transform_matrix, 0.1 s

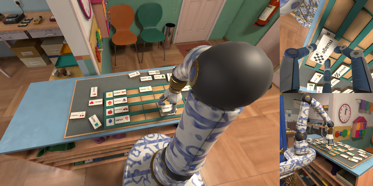R 347 -91 71, 0 1 -100, 100 -2 0, 45, tips 0 -36 147, 22 17 145, -22 17 145. Base. Camera 14 138 663, 61 -11 -79, -18 -98 0
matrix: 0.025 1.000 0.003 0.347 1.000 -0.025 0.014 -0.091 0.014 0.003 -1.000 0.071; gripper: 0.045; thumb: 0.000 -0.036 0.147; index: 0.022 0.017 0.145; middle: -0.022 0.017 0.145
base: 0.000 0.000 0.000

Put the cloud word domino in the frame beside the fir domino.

matrix: 0.018 1.000 0.000 0.344 1.000 -0.018 -0.003 -0.147 -0.003 0.000 -1.000 0.064; gripper: 0.030; thumb: 0.000 -0.022 0.143; index: 0.016 0.009 0.142; middle: -0.016 0.009 0.142
